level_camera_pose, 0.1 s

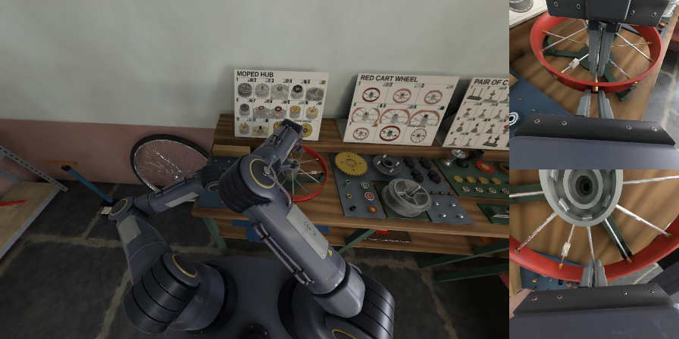R 59 597 428, -25 96 -13, 43 0 -90, 2. L 14 619 407, 68 66 33, 44 0 -90, 13. Base. Head 5 52. Camera 678, 0 79 61, 100 0 0
R515649357475596487543500410002 L503655352568566533544500410013 B500500500 E500500

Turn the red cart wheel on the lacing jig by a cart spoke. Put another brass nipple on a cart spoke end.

R514649357474596487543500410000 L504652350
